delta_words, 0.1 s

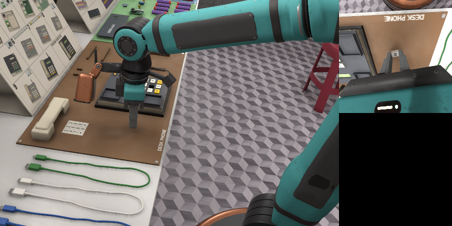R -44 602 829, 0 100 0, 5 0 -100, 19. Camera 635, 5 57 82, 100 -8 0

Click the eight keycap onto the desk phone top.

R right 9 up 28 away 37 cw 3 close 19
